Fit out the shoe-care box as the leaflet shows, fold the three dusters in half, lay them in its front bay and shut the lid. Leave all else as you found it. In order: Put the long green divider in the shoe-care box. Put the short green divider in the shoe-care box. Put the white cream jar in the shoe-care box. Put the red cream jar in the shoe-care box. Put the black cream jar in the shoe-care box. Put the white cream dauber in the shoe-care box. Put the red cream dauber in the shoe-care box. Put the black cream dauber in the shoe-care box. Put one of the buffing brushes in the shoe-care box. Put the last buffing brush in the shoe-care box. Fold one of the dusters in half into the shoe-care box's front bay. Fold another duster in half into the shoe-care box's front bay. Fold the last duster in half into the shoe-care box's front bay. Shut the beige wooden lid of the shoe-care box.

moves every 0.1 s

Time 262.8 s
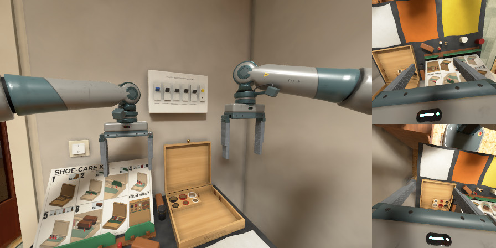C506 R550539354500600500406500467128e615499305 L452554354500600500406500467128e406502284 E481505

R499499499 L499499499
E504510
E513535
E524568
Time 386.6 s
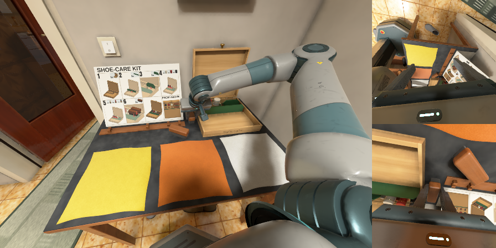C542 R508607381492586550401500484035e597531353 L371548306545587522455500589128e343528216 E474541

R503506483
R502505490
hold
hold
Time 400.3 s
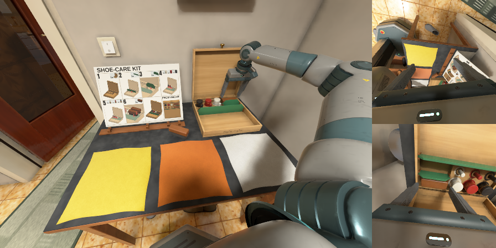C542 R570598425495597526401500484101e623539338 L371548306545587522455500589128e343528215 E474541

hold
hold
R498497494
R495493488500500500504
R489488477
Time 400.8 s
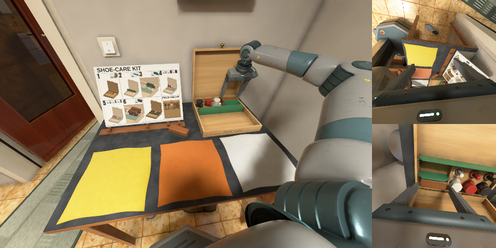C542 R570597424496597526401500484105e623539337 L371548306545587522455500589128e343528215 E474541

R483483468500501500500
R474484462500503500500
R466488460500506500500
R460493461500509500500
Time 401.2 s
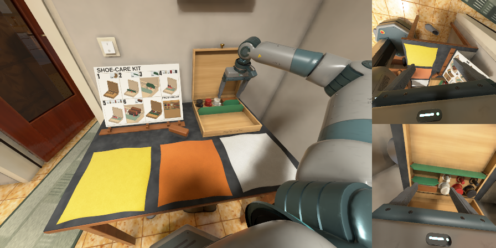C542 R562592413497596526401500487105e625538336 L371548306545587522455500589128e343528216 E474541

R456496462499510500503e486489510
R455498463499511500500e481486513
R454499463499511500500e479485514
R454499463499512500500e475485516
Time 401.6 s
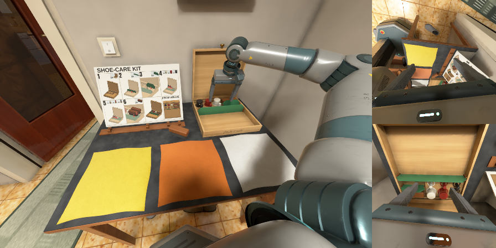C542 R547592400500596527400500500105e620534339 L371548306545587522455500589128e343528215 E474541

R455499463499512501504e472485517
R455499463500512501500e470484517
R455499463500511501500e465483518
R454499463500511500500
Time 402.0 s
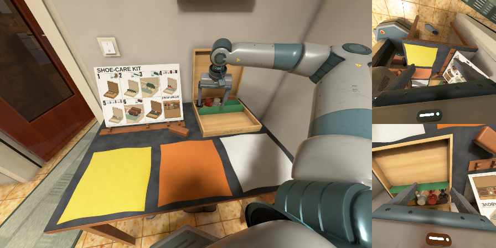C542 R532592388504596527401500514109e611528344 L371548306545587522455500589128e343528215 E474541

R454499464499511500500
R454499464499512500500
R455500463499512501503e453481516
R455500463500512501500e451482515
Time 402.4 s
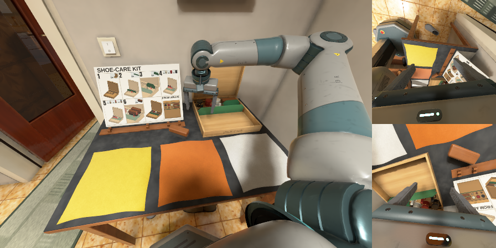C542 R517592376507596525404500527112e596522350 L371548306545587522455500589128e343528215 E474541

R455500463500511501500e448483513
R456502464500510500500e446486513
R457506466499509500500e446489511
R461514470
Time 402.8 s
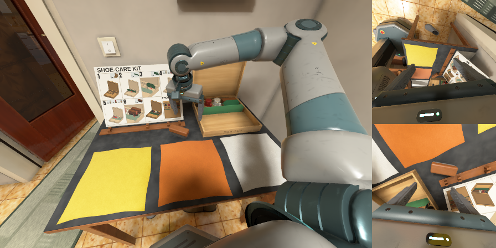C542 R502592364511596525408500539112e579517354 L372548306545587522455500589128e343528215 E474541

R468521475
R480523483
R490520491500500501500
R497512496
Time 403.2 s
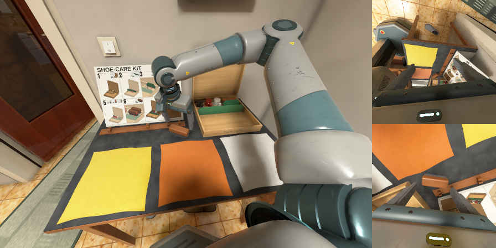C542 R493599358511596524409500541112e568518357 L372548306545587522455500589128e343528215 E474541

R500506499
hold
R501500500
hold
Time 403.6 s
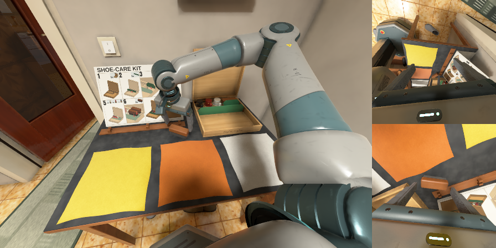C542 R493601357511597524409500541112e568519357 L372548306545587522455500589128e343528215 E474541

hold
hold
hold
R502499500
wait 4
R501503500
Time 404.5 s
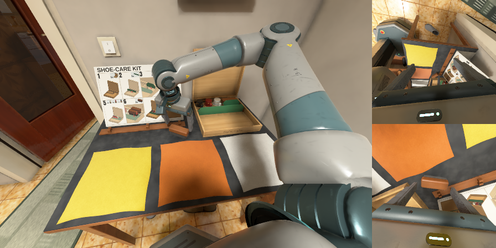C542 R493601358511597524409500541112e568519357 L372548306545587522455500589128e343528215 E474541

R501507500
R501515500
R501519500
R501519499500499500500
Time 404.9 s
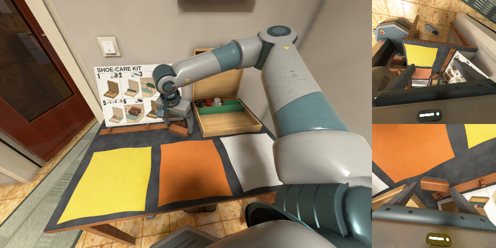C542 R493605358511597524409500541112e567521358 L372548306545587522455500589128e343528215 E474541

R501515499
R501508499
hold
hold
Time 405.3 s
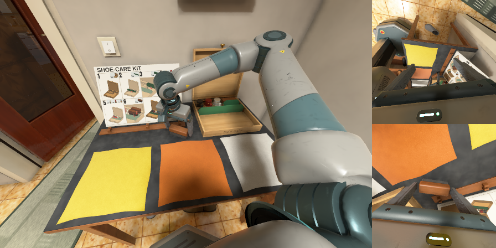C542 R493609358511597524409500541112e567524359 L372548306545587522455500589128e343528215 E474541

R501500500500500500474
hold
hold
hold
hold
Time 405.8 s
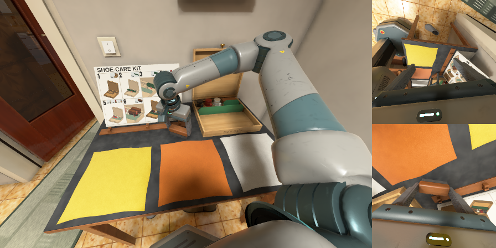C542 R493609358511597524409500541097e567524359 L372548306545587522455500589128e343528215 E474541

hold
R501494500e500495499
R501486500e501490497
R502472500e504483494
R504460501
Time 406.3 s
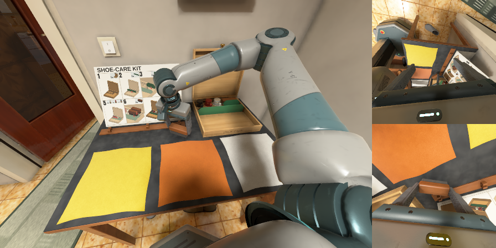C542 R493605358511597524409500541097e567521358 L372548306545587522455500589128e343528215 E474541

R512454507500498500500
R521455513500496500500
R532465520500494500500
R539476524500492500500
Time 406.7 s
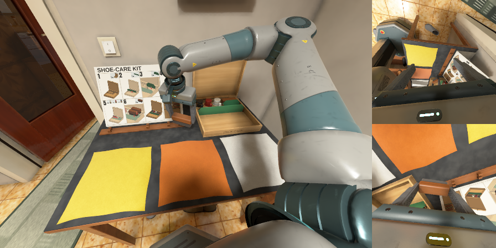C542 R499591362509597524407500537097e577516355 L372548306545587522455500589128e343528215 E474541

R545486528500491500500e552508488
R548493529500490500500e553512486
R550496530500490500500
R551497530501489500500
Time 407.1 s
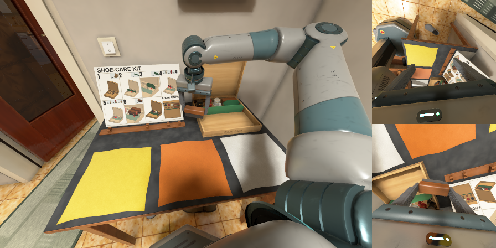C542 R514588371506597525403500526097e595520350 L372548306545587522455500589128e343528215 E474541

R551498530501489500500
R550498530501489499500
R550498530500490499500e540518481
R550498529500490499500e538517480
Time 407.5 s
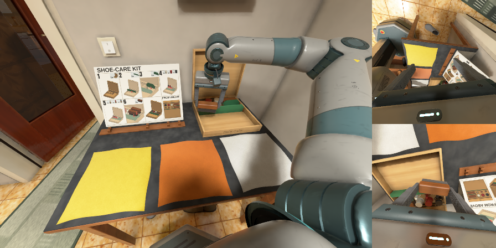C542 R530587382503597525401500513097e611527344 L371548306545587522455500589128e343528215 E474541

R550497530501490500500e535518480
R550497530501489500500e533518480
R550498530501489500500e529518481
R550498529500489499500e524515483
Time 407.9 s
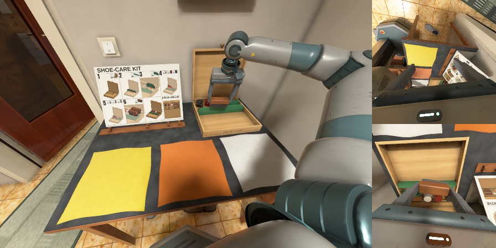C542 R547587392499597526400499501097e622533337 L371548306545587522455500589128e343528215 E474541

R550498529501490499500e521514484
R549497530501490499500e518512486
R548499531501491500500e514511489
R544503532501492500500
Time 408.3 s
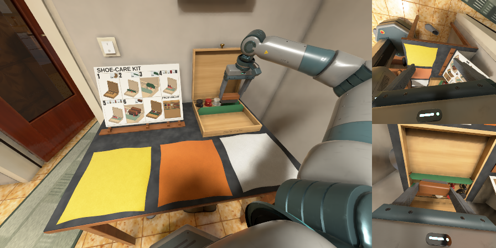C542 R563586403497597526401500489097e629537332 L371548306545587522455500589128e343528215 E474541

R535514527
R523523521
R512526512
R505522505
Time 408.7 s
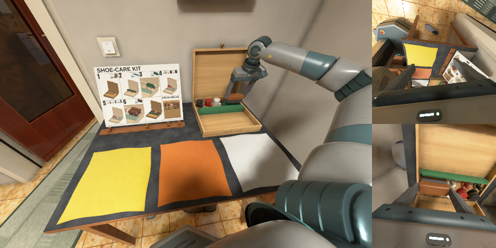C542 R572593411496597526401500485097e631541330 L371548306545587522455500589128e343528215 E474541

R501513501
R500506499500500500500
hold
hold
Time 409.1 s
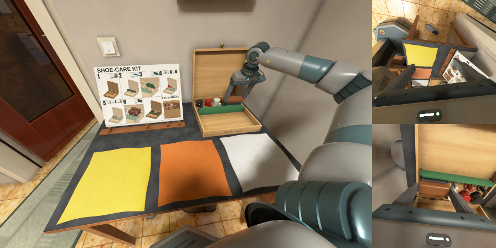C542 R573597411496597526401500485097e632542330 L371548306545587522455500589128e343528215 E474541

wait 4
R499498499
hold
hold
R499498498
hold
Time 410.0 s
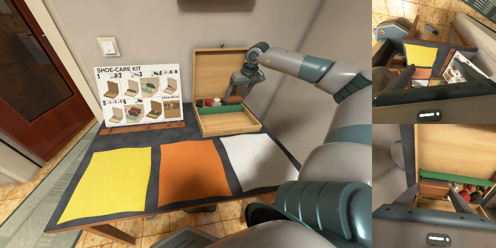C542 R572597411496597526401500485097e631542330 L371548306545587522455500589128e343528215 E474541

hold
hold
R500500499
R500502499
R501506498
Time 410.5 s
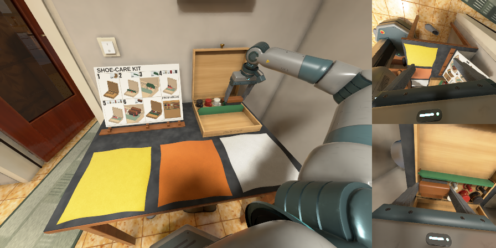C542 R572597411496597526401500485097e631542330 L371548306545587522455500589128e343528215 E474541

R501509498
R501511498
R500512499
R500512499
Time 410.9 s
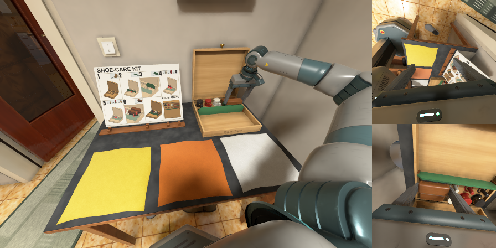C542 R572601411496597526401500485097e632543330 L371548306545587522455500589128e343528215 E474541

R500512499
R500512499
R500511499
R500509499
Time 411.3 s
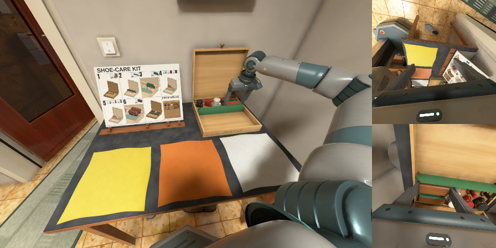C542 R572605411496597526401500485097e632545330 L371548306545587522455500589128e343528215 E474541

R500506499
hold
hold
hold
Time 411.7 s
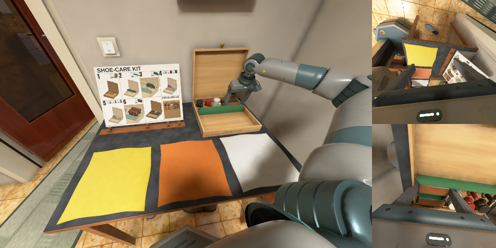C542 R572607411496597526401500485097e632545330 L371548306545587522455500589128e343528215 E474541

R500500499500500500510
R500500499500500500505
hold
hold
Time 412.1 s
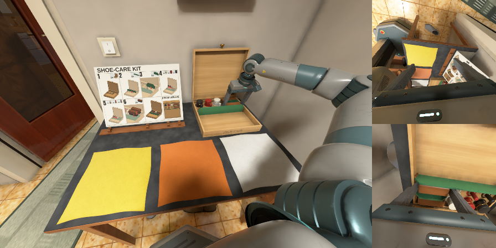C542 R572607411496597526401500485102e632545330 L371548306545587522455500589128e343528215 E474541

R501497499
R500494499
R500488499
R500483499
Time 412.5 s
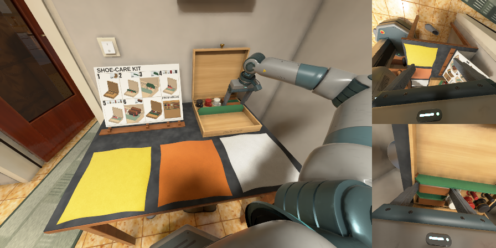C542 R572606411496597526401500485102e632545330 L371548306545587522455500589128e343528215 E474541

R500478499e497492502
R500475499e497491502
R500477498e497492502
R500482498e498494501
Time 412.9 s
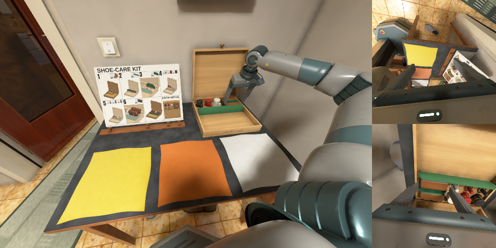C542 R572599411496597526401500485102e632543330 L371548306545587522455500589128e343528215 E474541

R500488499e498495501
hold
hold
hold
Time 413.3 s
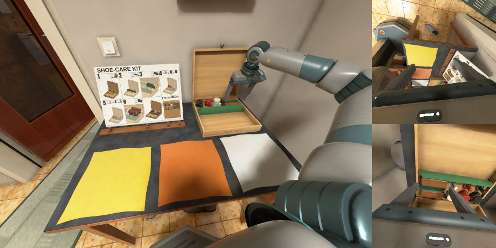C542 R572596411496597526401500485102e632542330 L371548306545587522455500589128e343528215 E474541

hold
R499496495500500500497 L506501500
R496492491500500500490 L513503502500500501494
R492486483 L525506505499499503500
R489482477500502500485 L536508509498499504495
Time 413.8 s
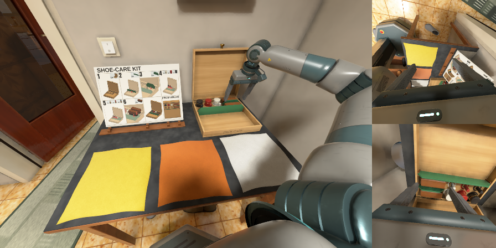C542 R571594408496597526401500485102e632541330 L375549307543587522454500589122e343528216 E474541

R487483474499505500500 L546511511498499505500e505491518
R486487474498509501482 L551512512497499505494e507488523
R486493475497513502500 L553513513497499506500e508487525
R486496477496515502496 L554513513497499505495e510487529
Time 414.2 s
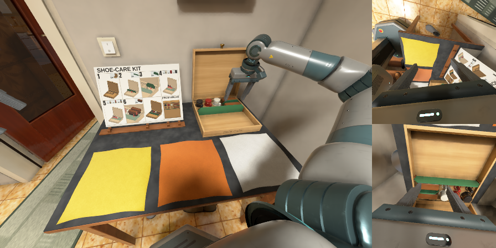C542 R567590400497597525400499494084e632540329 L391553312537591519453500588111e345525223 E474541

R486498478496517502500 L554513513498499505500e512486532
R485499477495517502497 L553513513498499505495
R486499477495517502500 L553513513497499505500
R486499477495517502496 L554513513497499505495
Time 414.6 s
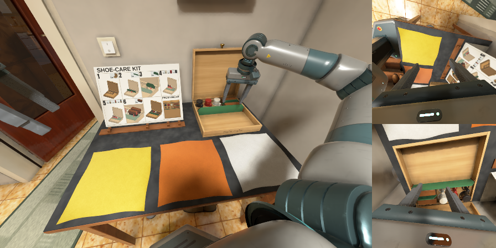C542 R562589393500598520401497513077e631539330 L409558317531593517452500588101e349520234 E474541

R486499478496518502500 L554513513497499506500e522483542
R485499478496518502497 L554513512497499506494e525481542
R485499477496517502500 L553512512498499505500e529481543
R485499477496517502496 L553513512498498505495e531483544
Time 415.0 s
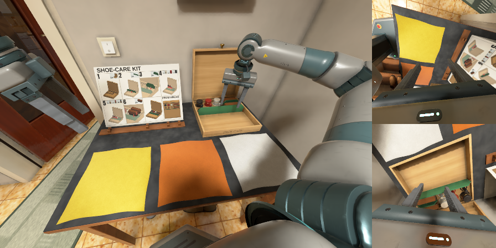C542 R557590385501599516406496534070e629537332 L427563321524596514451500587090e357514248 E474541

R485499477496517502500 L554513513498498505500e534485545
R485499478496517502497 L553513513497499505495e538485546
R485499478496517502500 L553513512497499505500
R485499477495517502496 L553514511497499505495
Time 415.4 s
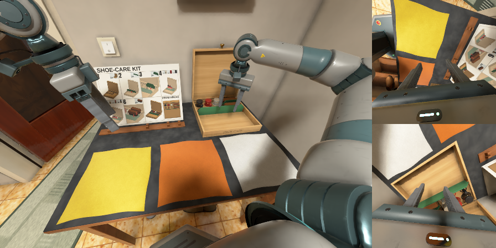C542 R552590378502599511415496552063e626535333 L445567326518598510449500586080e369508263 E474541

R484498477495518502500 L553516510498499505500
R484498477496518502497 L552518509498498505494e546492540
R484499477496518501500 L552521508498498505500e548494538
R485499477496517501497e492492504 L552522506497498504495e550496537
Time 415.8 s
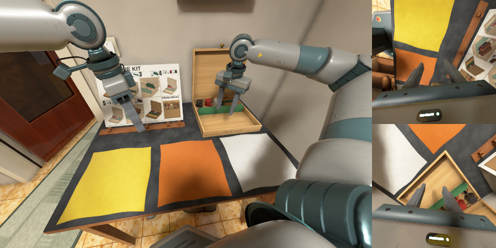C542 R547590371502600506427497569056e624534335 L462573330511599507448500585069e385505276 E474541

R485499478496516502500 L552522506497498504500
R486498480496515502500 L551522506497498504494
R488499483497512502500 L551522506498499504500
R492499488498509501500 L551522506498499504496e556504530
